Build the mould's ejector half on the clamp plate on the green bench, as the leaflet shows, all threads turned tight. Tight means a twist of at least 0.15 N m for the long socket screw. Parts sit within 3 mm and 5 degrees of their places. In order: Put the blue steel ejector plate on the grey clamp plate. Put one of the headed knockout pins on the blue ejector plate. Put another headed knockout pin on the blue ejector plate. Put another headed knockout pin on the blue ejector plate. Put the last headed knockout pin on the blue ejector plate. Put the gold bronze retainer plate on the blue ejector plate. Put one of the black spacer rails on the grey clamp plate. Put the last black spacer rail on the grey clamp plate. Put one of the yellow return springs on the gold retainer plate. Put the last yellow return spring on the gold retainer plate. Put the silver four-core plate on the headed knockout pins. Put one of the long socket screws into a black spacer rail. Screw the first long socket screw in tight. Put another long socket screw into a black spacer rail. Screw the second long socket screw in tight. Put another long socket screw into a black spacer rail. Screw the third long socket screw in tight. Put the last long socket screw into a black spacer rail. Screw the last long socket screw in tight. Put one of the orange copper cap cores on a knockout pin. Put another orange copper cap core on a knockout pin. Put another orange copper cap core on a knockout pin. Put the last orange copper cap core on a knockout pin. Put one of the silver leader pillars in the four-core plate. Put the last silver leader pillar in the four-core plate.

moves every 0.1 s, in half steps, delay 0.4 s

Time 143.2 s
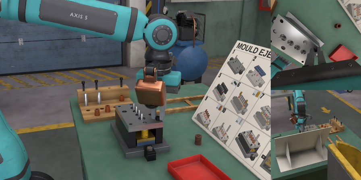C520 R514589429501600501592500460012

hold
hold
hold
R500498500500452500510
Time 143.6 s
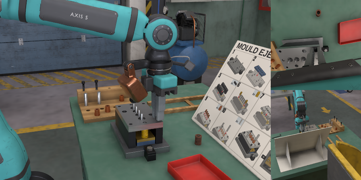C520 R514589428500600500538500407012

R500498500500406500509
R498500499500372500500
R497498501498364499500
R497498500499364499500
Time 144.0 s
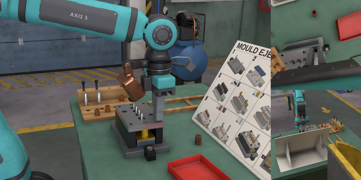C520 R514589428501600500531500405012

R497498499499364498500
R497498499499364498500
R498498498500364498500
R498498500500364498500
